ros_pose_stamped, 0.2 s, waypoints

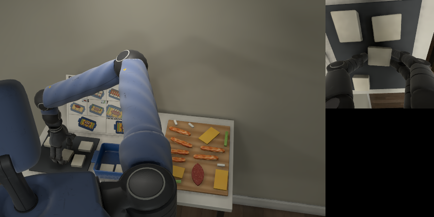R 789 20 35, 0 0 -100, -84 54 0, 61, tips 0 -44 177, 15 40 178, -15 40 178. Camera -334 -163 1332, 69 -19 -70, -28 -96 -2
pose: {position: {x: 0.7892, y: 0.0204, z: 0.0355}, orientation: {x: 0.482, y: -0.876, z: 0.001, w: 0.001}}
gripper: {position: 0.0612}
thumb: {thumb_x: 0.0000, thumb_y: -0.0435, thumb_z: 0.1766}
index: {index_x: 0.0152, index_y: 0.0403, index_z: 0.1784}
middle: {middle_x: -0.0152, middle_y: 0.0400, middle_z: 0.1784}

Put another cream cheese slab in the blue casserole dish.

pose: {position: {x: 0.7838, y: 0.0038, z: 0.0712}, orientation: {x: 0.437, y: -0.899, z: 0.000, w: 0.001}}
gripper: {position: 0.0453}
thumb: {thumb_x: 0.0000, thumb_y: -0.0325, thumb_z: 0.1747}
index: {index_x: 0.0152, index_y: 0.0332, index_z: 0.1769}
middle: {middle_x: -0.0152, middle_y: 0.0329, middle_z: 0.1769}
